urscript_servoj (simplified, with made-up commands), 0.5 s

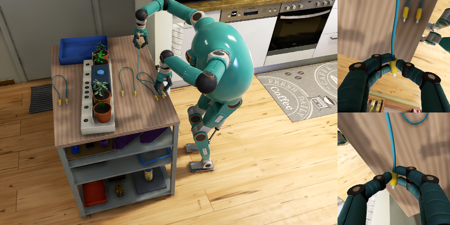R joints 82 78 -48 116 90 -99 73, 454 -278 125, 6 -6 -100, 96 -27 7, 6, tips 0 -11 144, 12 11 146, -12 12 146. L joints 116 95 -83 137 -76 79 -89, 362 244 157, 8 -5 -100, -91 -40 -6, 5, tips 0 12 144, 12 -10 146, -12 -11 147. Torso joints 429. Base. Camera 523 1566 1293, -11 -71 -70, -99 13 2
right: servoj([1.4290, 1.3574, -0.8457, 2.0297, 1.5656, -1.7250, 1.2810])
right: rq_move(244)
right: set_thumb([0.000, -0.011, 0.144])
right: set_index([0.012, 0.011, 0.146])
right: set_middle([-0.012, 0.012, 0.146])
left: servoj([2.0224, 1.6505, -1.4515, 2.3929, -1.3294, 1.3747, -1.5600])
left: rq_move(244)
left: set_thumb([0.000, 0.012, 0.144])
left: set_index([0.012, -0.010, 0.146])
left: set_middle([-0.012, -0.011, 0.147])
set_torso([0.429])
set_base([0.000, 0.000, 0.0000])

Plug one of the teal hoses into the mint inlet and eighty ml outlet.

right: servoj([1.5322, 1.4762, -0.6866, 2.1834, 1.5541, -1.5955, 1.7868])
right: rq_move(255)
right: set_thumb([0.000, 0.018, 0.126])
right: set_index([0.012, -0.013, 0.134])
right: set_middle([-0.012, -0.013, 0.133])
left: servoj([2.1601, 1.6725, -1.3884, 2.3335, -1.4437, 1.2891, -1.1867])
left: rq_move(255)
left: set_thumb([0.000, -0.018, 0.126])
left: set_index([0.012, 0.014, 0.134])
left: set_middle([-0.012, 0.015, 0.133])
set_base([0.000, 0.000, -0.0005])
